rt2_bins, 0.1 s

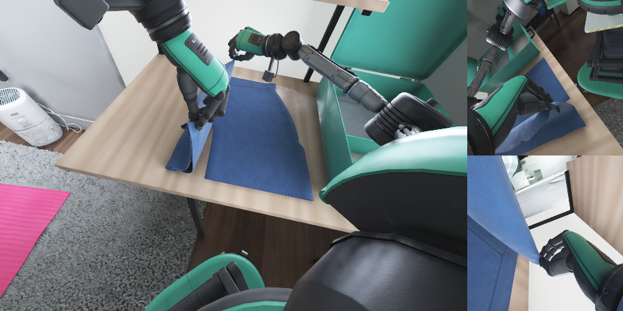R 679 -489 98, 66 -11 -74, 61 64 46, 0, tips 17 44 122, 21 59 126, 5 58 125, -13 52 122, -28 55 109. L 379 -194 178, 12 14 -98, 69 70 18, 0, tips 13 -43 125, 24 -53 127, 3 -55 126, -13 -48 122, -28 -49 109. Base. Head -34 42. Camera 148 -98 417, 44 -38 -82, -54 -84 9

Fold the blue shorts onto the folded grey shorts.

0 131 131 125 124 132 125 255 128 128 128 128 128 128 128 128 128 128 128 128 128 128 128 132 134 127 126 129 128 255 128 128 128 128 128 128 128 128 128 128 128 128 128 128 128 119 118 128 128 128
